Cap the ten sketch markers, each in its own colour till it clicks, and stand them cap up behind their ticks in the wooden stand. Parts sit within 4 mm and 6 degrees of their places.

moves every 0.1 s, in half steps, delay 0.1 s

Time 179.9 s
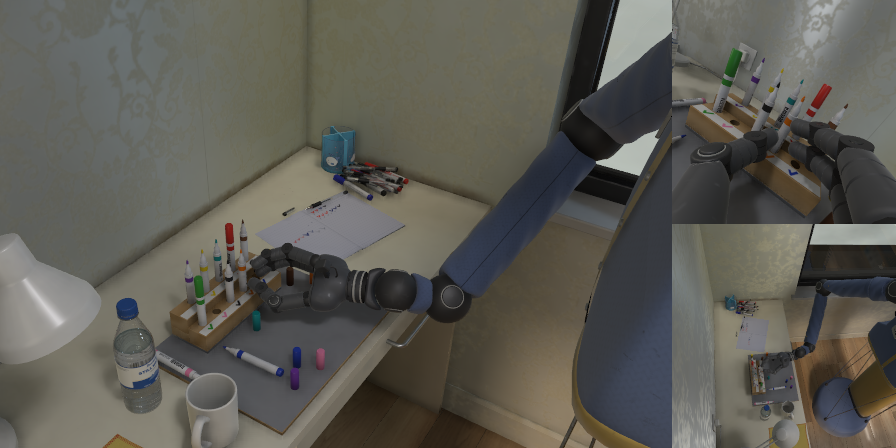C534 R467710511404514526515448584013t500482677i515517678m485517678e622641549

R522492477573474463500e503442544
R519494476573470463500e499442541
R516494475573468463500e496440539
R514494475572466466500e491442534
R507494476571462467500e487444532
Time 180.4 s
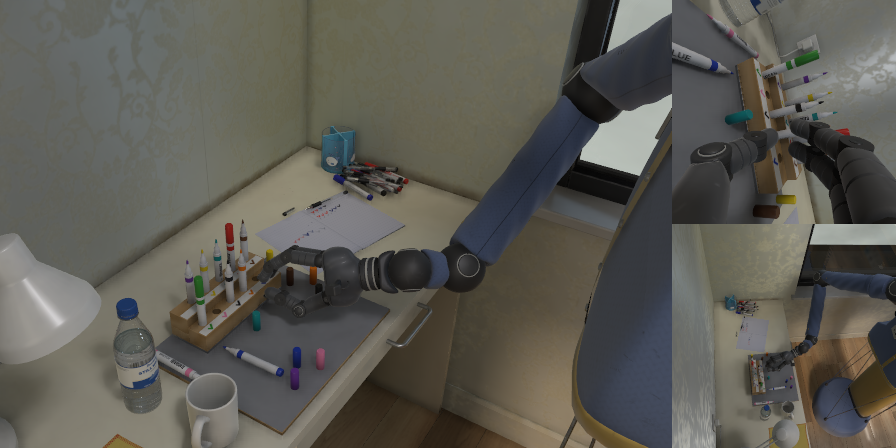C534 R472710506406530518478409536013t500482677i515517678m485517678e622629557

R505496475571460467500e483444532
R502494474570456469500e477444528
R499494473568454470500e474444528
R499496473566452471500e468444524
R497496472566450471500e462444522
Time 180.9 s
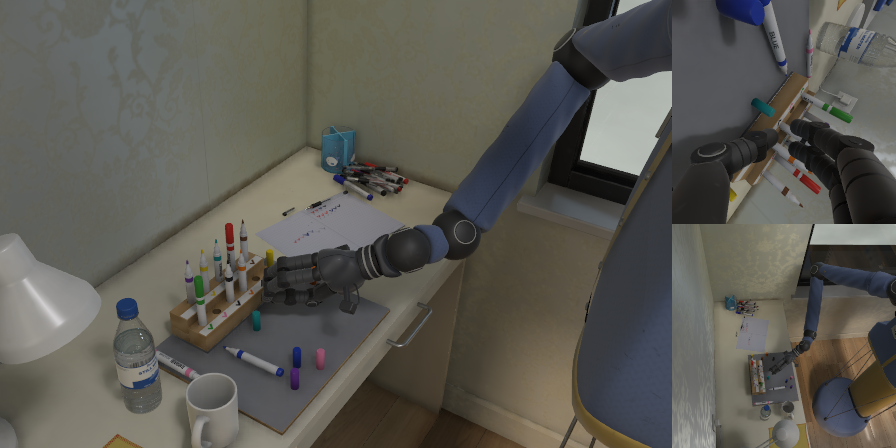C534 R473710499412547509453421460013t500482677i515517678m485517678e616616564

R492494472565448472500e454444520
R490496473563446473500e449442518
R490496473560442472500e442440515
R489496474558440473500e433438511
R487498475557438474500e426440506
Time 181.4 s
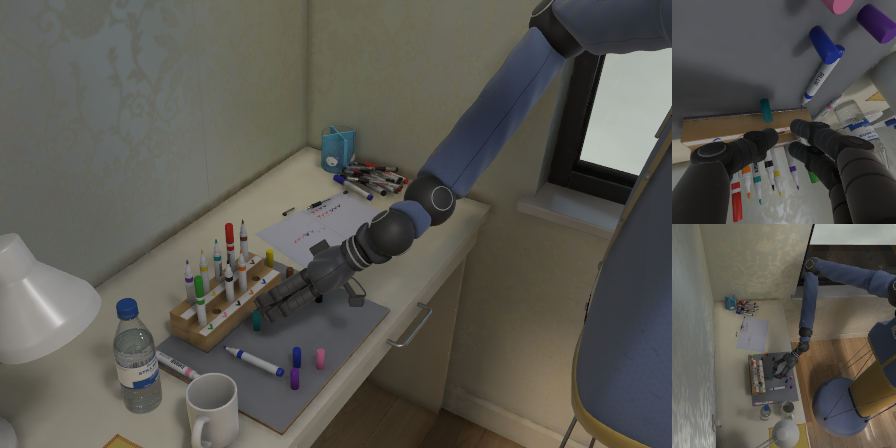C534 R472710491424566502481481404013t500482677i515517678m485517678e599599568

R486498474555436475500e420438502
R486498474552434474500e409438494
R485498476550432475500e402436487
R483500477549432476500e397434480
R483500477544430476500e398436475
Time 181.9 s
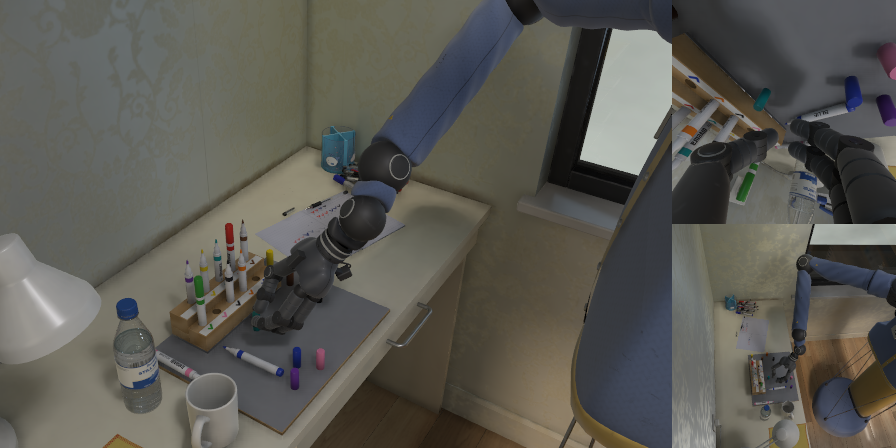C534 R469711485440580497543529414013t500482677i515517678m485517678e575583566

R484500479541426476500e396434467
R484500479541424476500
R482502480537424476500e416466461
R485504481534424475500e424478459
R486504482531422477500e415464450
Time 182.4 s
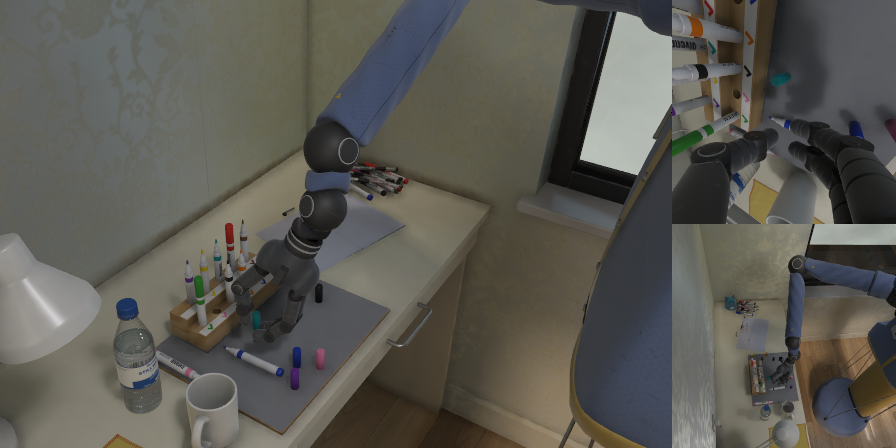C534 R465713480460592495590538479013t500482677i515517678m485517678e551570557

R484504483528420476500e422476451
R487506484525418475500e433488454
R491508487520418474500
R490506490515418474500e433490447
R491506491514420475500e445504452
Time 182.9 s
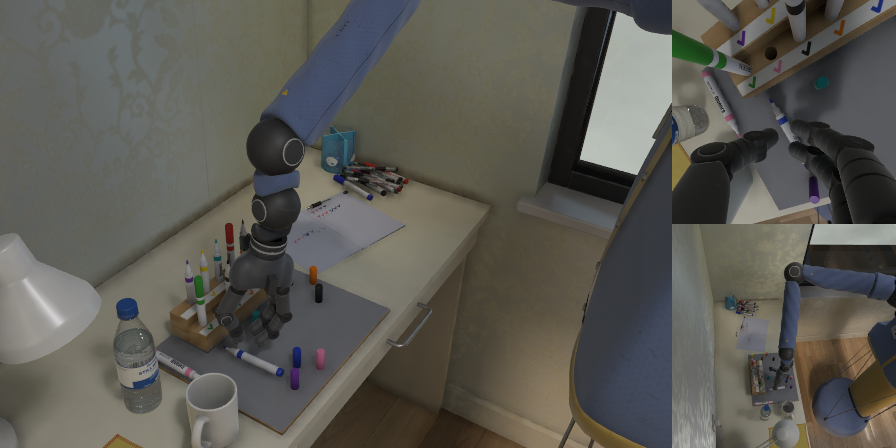C534 R462715477485599496581514557013t500482677i515517678m485517678e532564544

R496508493509436479500e462524463
R496504493504456486500e475520475
R502502495502476492500e484516483
hold
hold
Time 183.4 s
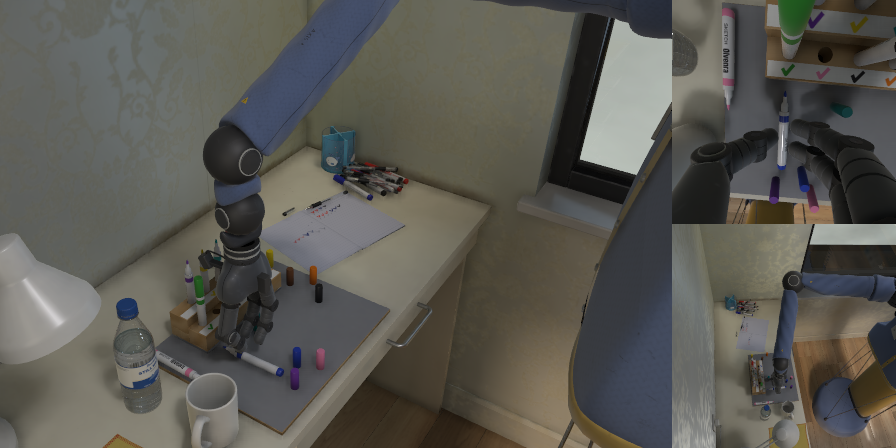C534 R462717476500600499549501587013t500482677i515517678m485517678e526567538

hold
R499516498497500499500
R497534499
R499538498
R499530498
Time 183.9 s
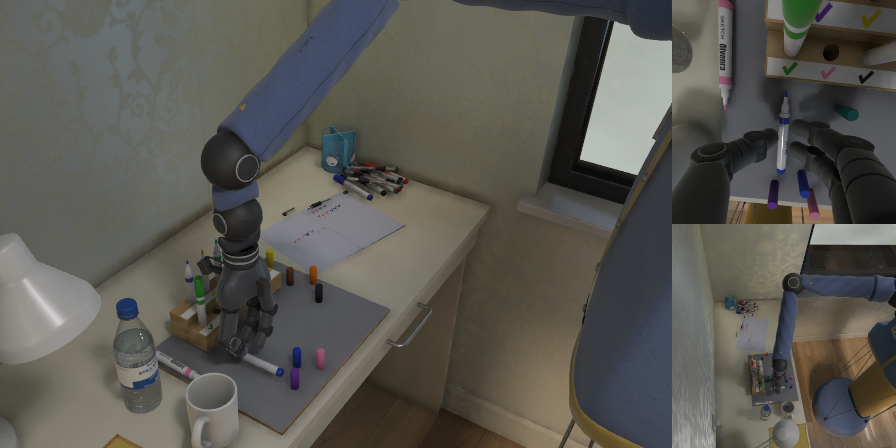C534 R462721476500600498549502587013t500482677i515517678m485517678e526570537

R502522499
R503514496
hold
Rt500504500i500496500m500495500
R501506497t500505500
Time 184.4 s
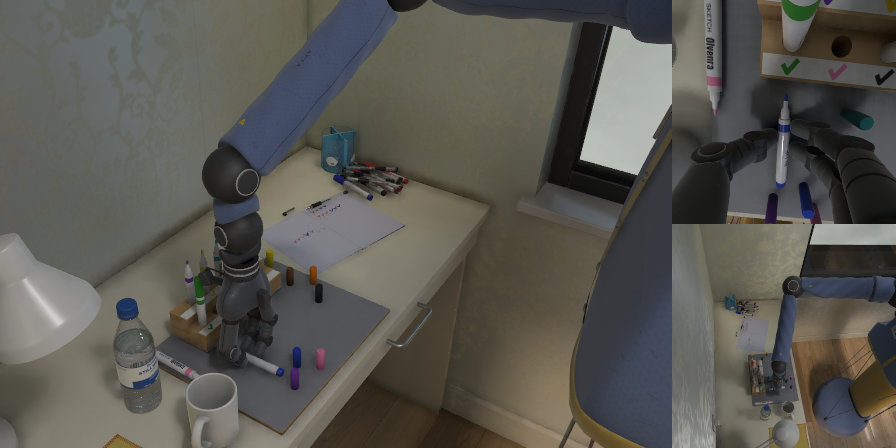C534 R462726476500600498549502587012t500482677i515517678m485517678e526574537

Ri500495500m500494500
Rt500502499i500499500m500497499
Rt500505498i500497499m500495498
Rt500506497i500497498
R501506497i500496498
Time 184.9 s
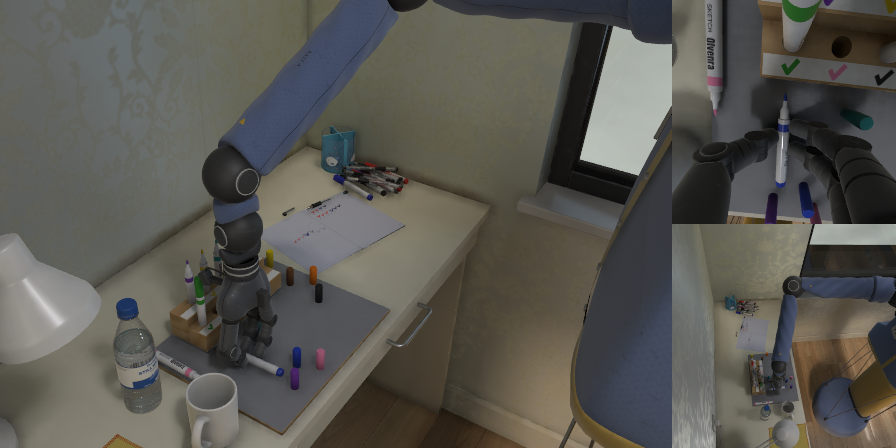C534 R461726476500600498549502587010t500483677i515515678m485515678e526574537

R501498497t500506498
R501490497i500496499
R501480497
R501472497
R503470496
